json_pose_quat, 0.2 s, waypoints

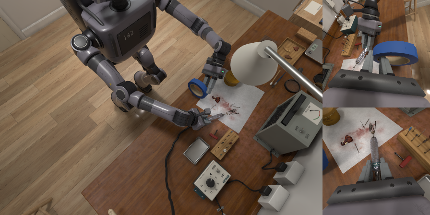R 693 -52 21, 37 63 -69, 90 -44 8, 25. L 601 33 104, 30 -76 -57, -89 0 -47, 21. Camera 738 -443 913, -27 29 -92, 72 69 1
{"right": {"position": [0.693, -0.052, 0.021], "rotation": [0.178, -0.771, -0.500, -0.352], "gripper": 0.025}, "left": {"position": [0.601, 0.033, 0.104], "rotation": [0.134, 0.553, -0.693, 0.443], "gripper": 0.021}}

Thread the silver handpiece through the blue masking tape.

{"right": {"position": [0.691, -0.052, 0.025], "rotation": [0.177, -0.769, -0.504, -0.352], "gripper": 0.015}, "left": {"position": [0.601, 0.033, 0.105], "rotation": [0.135, 0.555, -0.692, 0.442], "gripper": 0.012}}
